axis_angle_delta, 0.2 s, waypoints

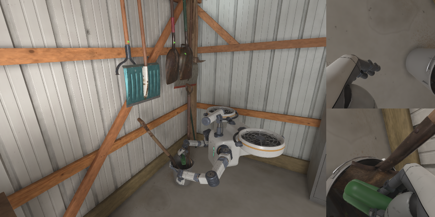R 279 -342 388, -37 -18 -91, 92 -21 -33, 4, tips 16 31 124, 20 54 126, 4 46 121, -12 47 122, -29 53 110. L 381 41 472, -59 -72 -36, -50 -1 86, 96, tips 15 12 123, 21 -106 124, 4 -106 125, -13 -107 122, -28 -104 102. Camera 675 1233 1533, -12 -94 -31, -99 14 -5

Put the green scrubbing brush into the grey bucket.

right position: -0.1 -0.1 -0.5; rotation: 0.07 0.44 0.90 0.5; gripper: 0.0; thumb: 0.1 3.4 -1.5; index: -0.1 -2.4 -1.1; middle: 0.0 0.0 0.0; little: -0.2 -0.4 -0.1
left position: 0.0 0.0 0.0
